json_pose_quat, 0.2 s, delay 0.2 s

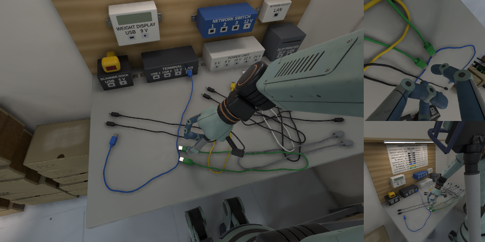R 278 101 903, 8 50 -86, 14 85 51, 33, tips 0 28 103, 20 11 146, -20 11 147. Base. Head -15 56. Camera 55 192 1371, 54 -14 -83, -26 -97 0
{"arm": {"position": [0.278, 0.101, 0.903], "rotation": [0.019, 0.077, 0.962, 0.262], "gripper": 0.033, "thumb": [0.000, 0.028, 0.103], "index": [0.020, 0.011, 0.146], "middle": [-0.020, 0.011, 0.147]}, "base": [0.000, 0.000, 0.000], "head": [-0.259, 0.976]}

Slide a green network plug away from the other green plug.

{"arm": {"position": [0.278, 0.101, 0.869], "rotation": [0.017, 0.078, 0.965, 0.251], "gripper": 0.034}}
